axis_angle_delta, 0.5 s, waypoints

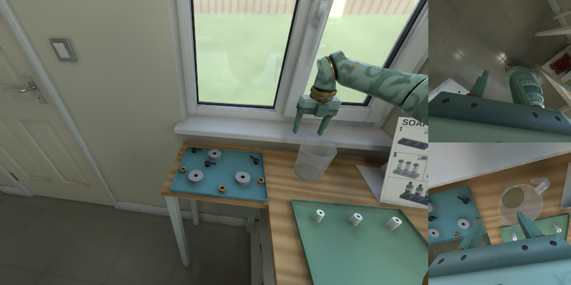R 511 -551 210, 0 1 -100, -53 -85 -1, 74. L 401 403 227, 1 1 -100, -1 -100 -1, 46. Base. Head -24 37. Camera 168 -36 552, 73 -33 -60, -41 -91 0

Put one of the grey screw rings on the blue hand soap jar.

right position: 0.0 0.0 0.0
left position: 0.0 0.0 0.0
base: 4.9 6.4 9.7
head: 0.1 0.0
